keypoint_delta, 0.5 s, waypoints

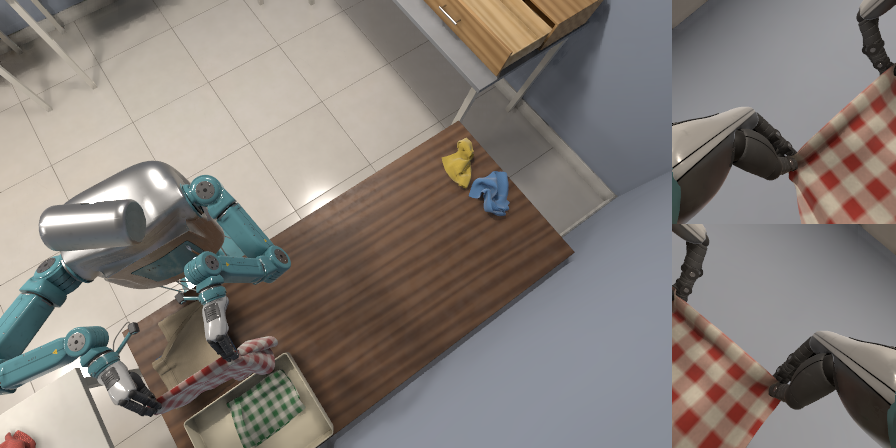R -418 934 -160, 55 61 -57, 43 -79 -44, 0, tips 15 33 124, 21 46 124, 8 47 125. L -252 936 -47, 32 62 -72, -25 79 56, 0, tips 14 -37 124, 22 -48 125, 4 -48 124. Base. Camera 1487, 0 96 29, 100 0 0

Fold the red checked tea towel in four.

R501500500t503524491i497485492m497493495 L500500500t504472488i497517491m501507496 B474571503
